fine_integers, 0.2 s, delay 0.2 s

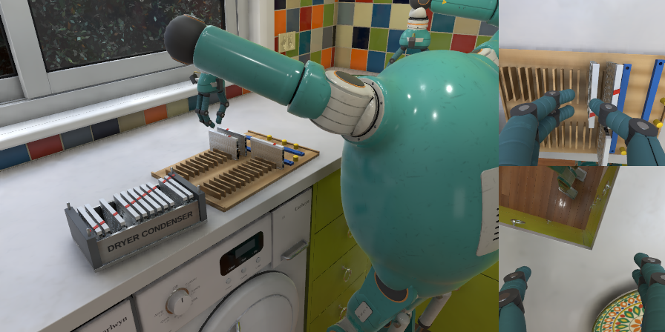R 311 -348 201, 1 0 -100, 84 54 1, 126, tips 0 -75 146, 12 74 147, -12 74 147. L 492 287 128, -1 1 -100, 27 -96 -1, 18, tips 0 18 145, 12 -17 147, -12 -17 147. Base. Camera -514 767 525, 77 -46 -45, -52 -85 -3
31109,-34786,20123,15030,27524,134,12610,0,-7491,14558,1152,7365,14673,-1151,7365,14673,49165,28681,12800,-31049,-4221,89,1771,0,1807,14537,1151,-1662,14706,-1151,-1686,14670,0,0,0

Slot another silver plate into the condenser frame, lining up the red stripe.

31106,-34781,20112,15021,27549,151,12610,0,-7487,14560,1151,7360,14675,-1152,7360,14675,50451,26942,12782,-31054,-4270,43,1821,0,1860,14605,1152,-1674,14702,-1151,-1698,14666,-1,6,0
